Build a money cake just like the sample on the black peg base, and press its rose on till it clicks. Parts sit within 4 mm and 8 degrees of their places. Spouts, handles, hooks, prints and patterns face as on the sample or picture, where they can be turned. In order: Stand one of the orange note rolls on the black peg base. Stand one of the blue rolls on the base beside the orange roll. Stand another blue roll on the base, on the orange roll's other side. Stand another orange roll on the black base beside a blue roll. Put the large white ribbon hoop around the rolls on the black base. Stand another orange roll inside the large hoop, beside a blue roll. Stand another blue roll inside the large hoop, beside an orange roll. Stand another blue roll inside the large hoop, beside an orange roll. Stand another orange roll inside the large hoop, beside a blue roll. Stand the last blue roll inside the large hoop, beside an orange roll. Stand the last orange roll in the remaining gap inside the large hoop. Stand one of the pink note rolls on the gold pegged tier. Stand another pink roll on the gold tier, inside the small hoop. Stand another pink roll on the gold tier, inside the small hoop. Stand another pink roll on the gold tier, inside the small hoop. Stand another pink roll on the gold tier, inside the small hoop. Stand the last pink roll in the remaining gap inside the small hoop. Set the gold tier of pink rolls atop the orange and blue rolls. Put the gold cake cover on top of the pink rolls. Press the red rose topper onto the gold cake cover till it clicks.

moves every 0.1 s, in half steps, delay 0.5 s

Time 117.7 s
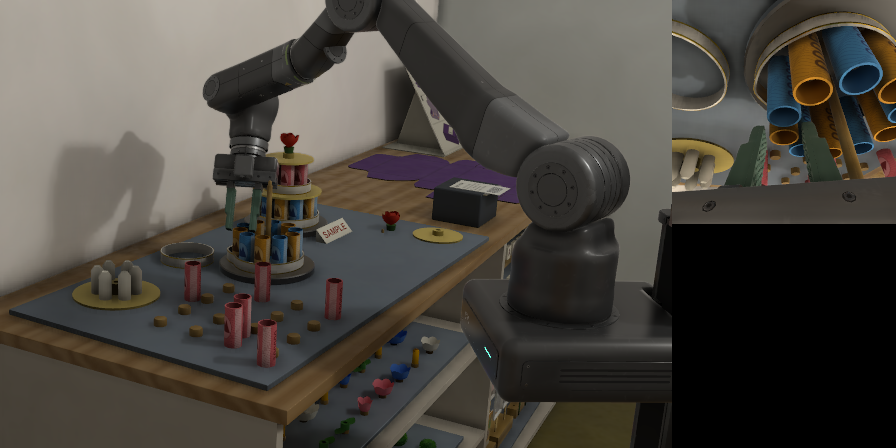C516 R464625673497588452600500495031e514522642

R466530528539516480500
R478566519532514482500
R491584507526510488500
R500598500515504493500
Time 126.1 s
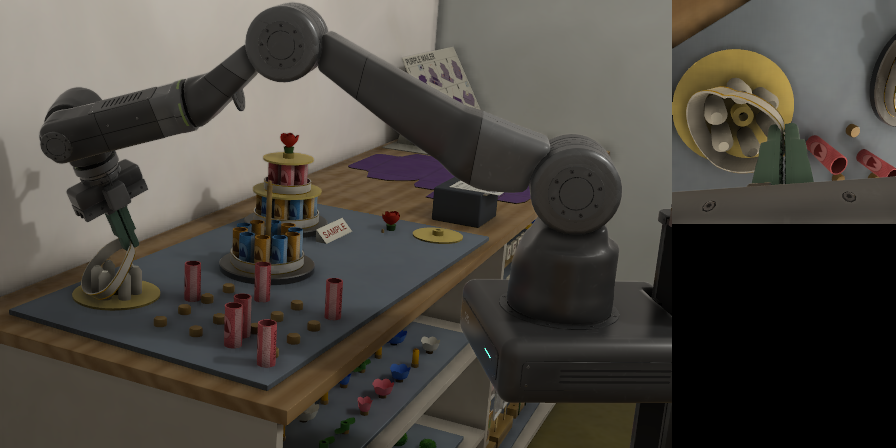C516 R423625637530593523575463555002e486535596

R496516494
R503510499499500502500
R507504503496500505500
R514496509492500510500
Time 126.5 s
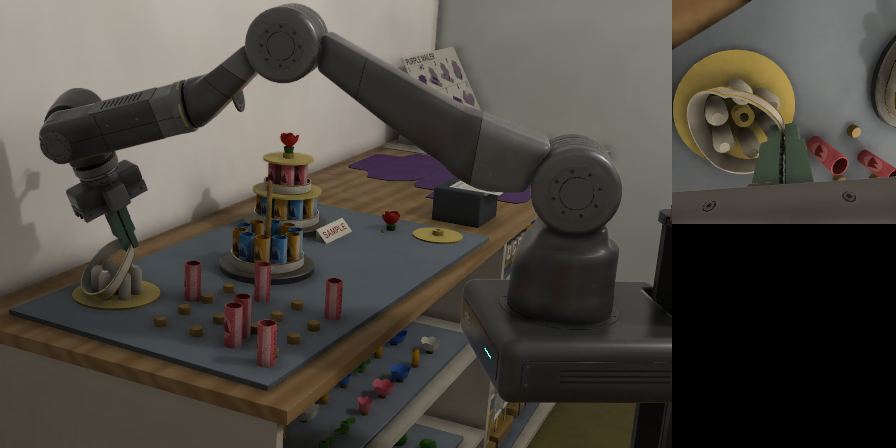C516 R422627636530593523575463555002e485538595

R519494511487500517500
R522498515483500522500
R522506515482500525500
R519516513481500527500
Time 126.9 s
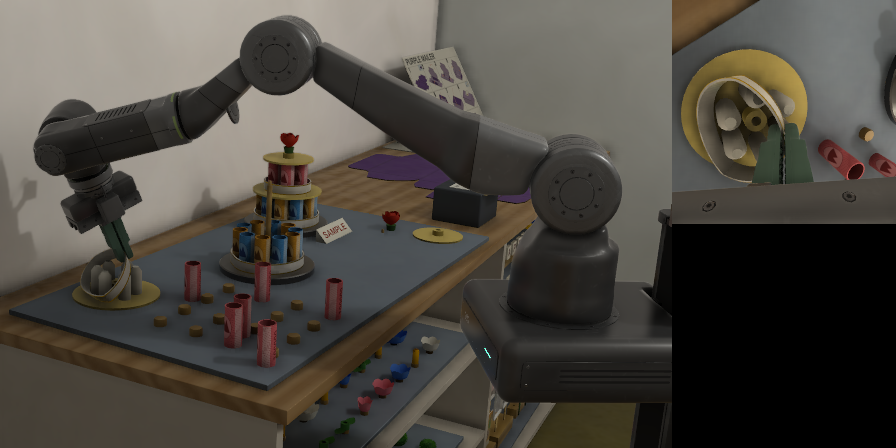C516 R421630636529593522575463555002e485538596

R515520510481500527500
R509526505482500525500
R502530501483500522500
R499534497486500520500
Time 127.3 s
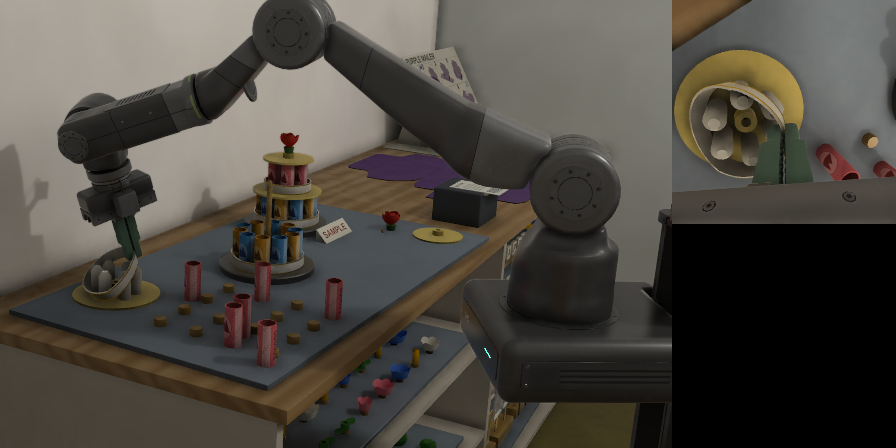C516 R425630638519597514578476558002e489530599

R500532496487500519500
R501524498490500515500
R501518498492500510500
R501510496496500505500
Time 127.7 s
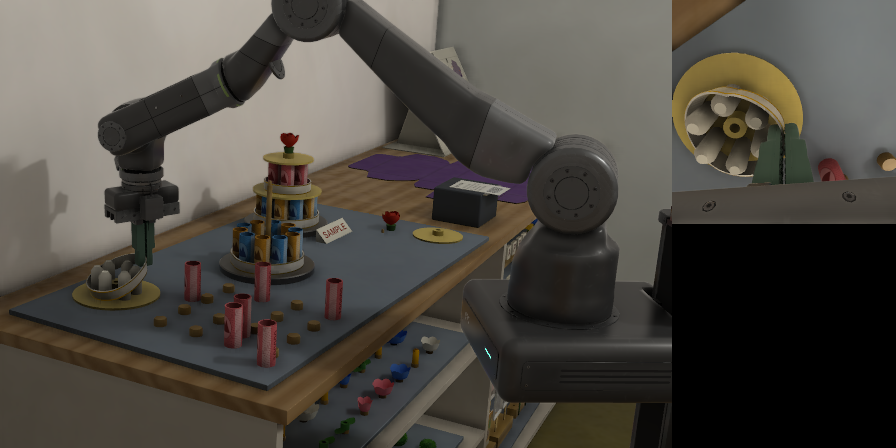C516 R427636641498600499580503560002e495522607

hold
hold
hold
R502498501500500500506
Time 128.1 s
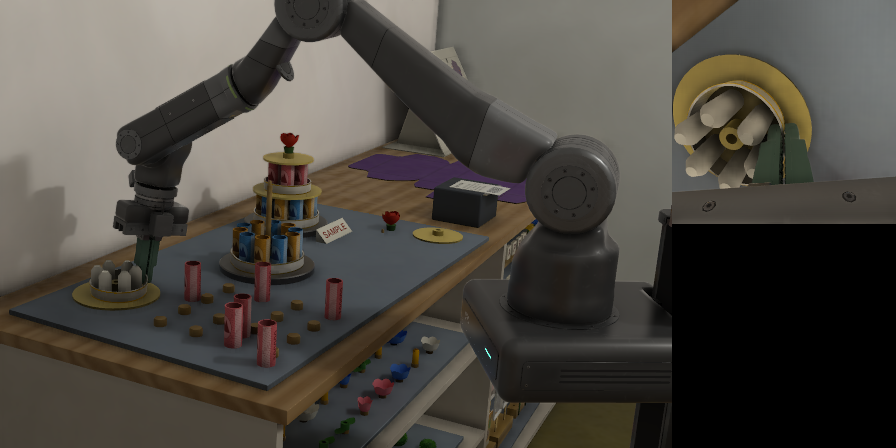C516 R427642641486599491579517559002e496523610

hold
R504496500
R506496500
hold
hold
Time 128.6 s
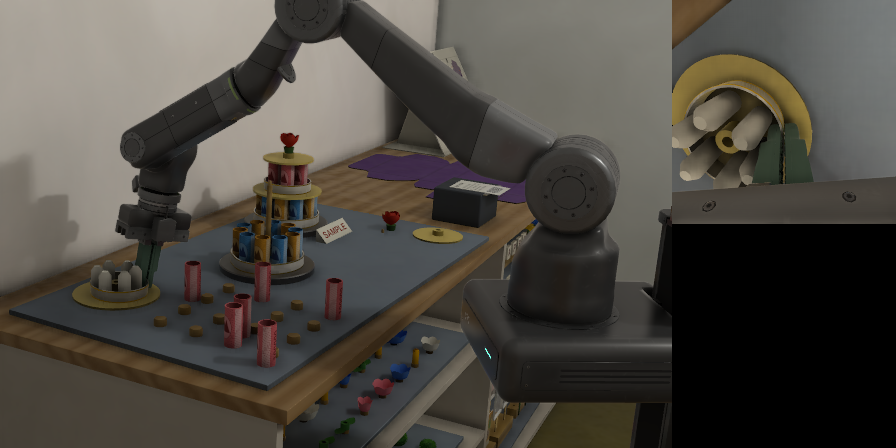C516 R427643640484598489579519558002e496523611

hold
hold
hold
R501484498
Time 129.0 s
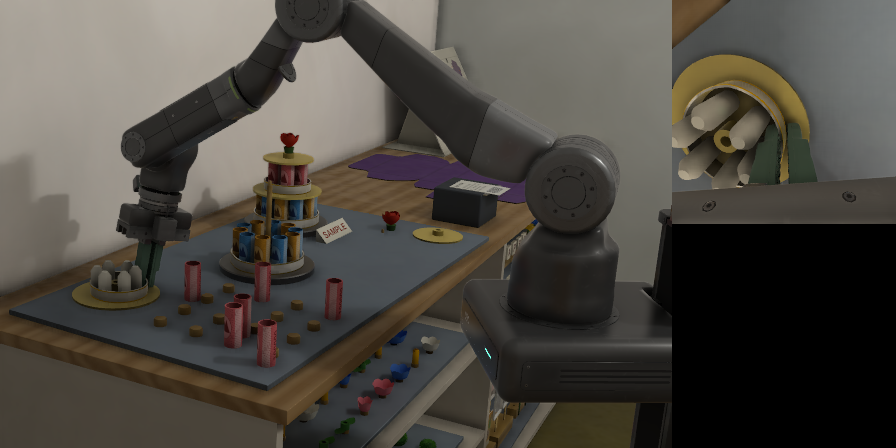C516 R427643641484598489579519558006e496523611

R501468498
R503460499
R503458499500494500540
R501458498503472497540
R498458495507448492540
R490464488512430492540
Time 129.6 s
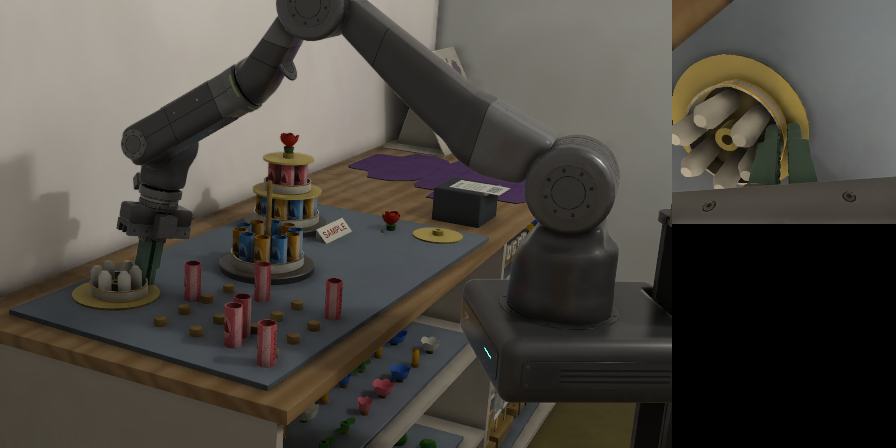C516 R427640641484598489579519558006e497521611

R481472482514422492540
R474482478515418495540
R470490476515420495540
R470496476512432496526
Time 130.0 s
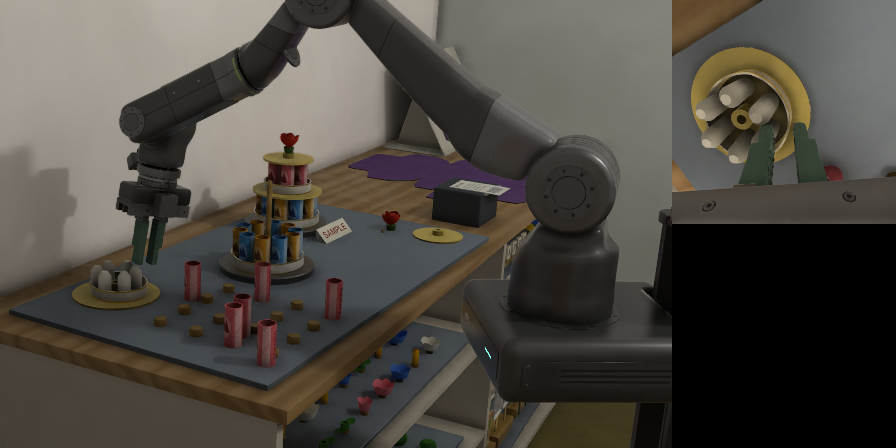C516 R427631641489599488566516574038e498518609

R474498479509448499500
R486498486506472502500
hold
hold
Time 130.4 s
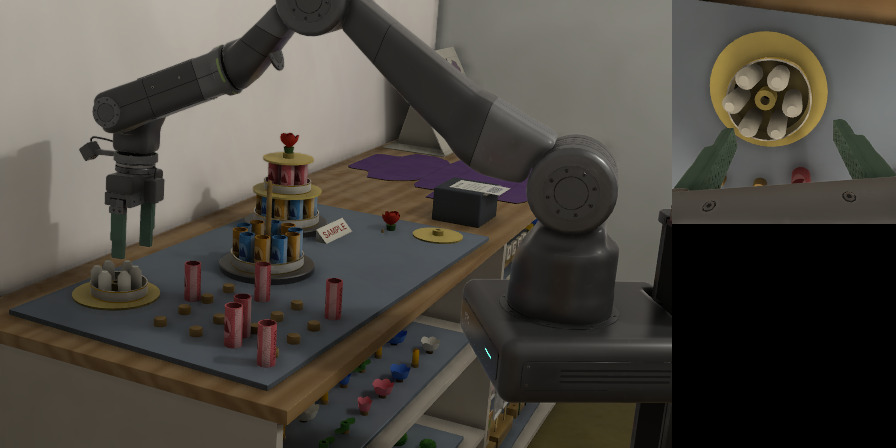C516 R422627636499600496513504599103e495522604

R503498499500500500500
hold
R503502499500496500500
R500520500500476500500
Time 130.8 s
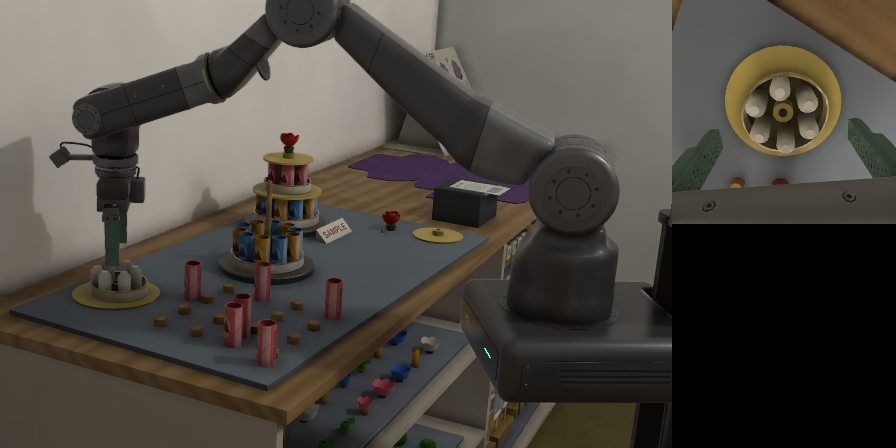C516 R418627633500600500488500599110e493524601

R500540500500456500500
R500552500500462500500
R501552498500480500500
R503546499
R503534499
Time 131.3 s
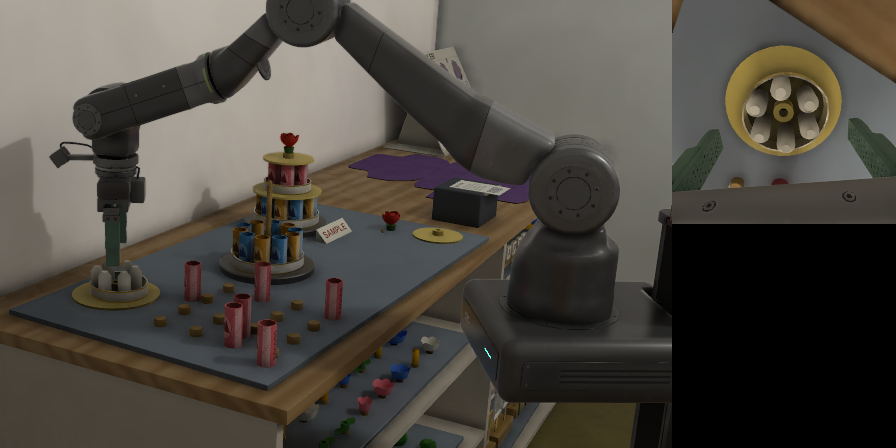C516 R418628634500600500485500599110e492525601

R503518499
R501504496502500501474
R501498496
hold
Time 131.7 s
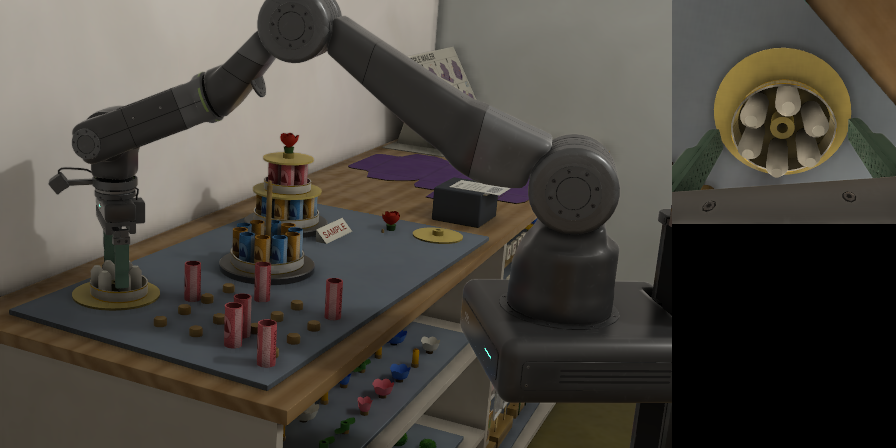C516 R418639634500600500463500593110e489532602

hold
hold
hold
R503498499499500502526
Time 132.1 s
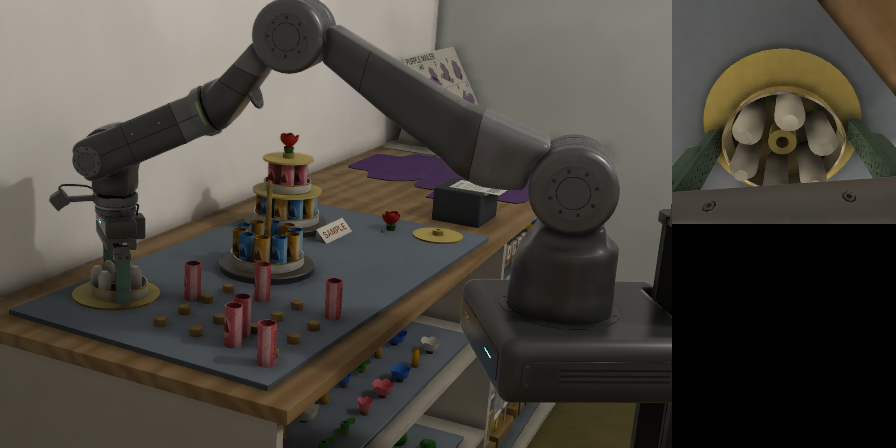C516 R418643633500600500463500593110e488533602

hold
hold
hold
hold
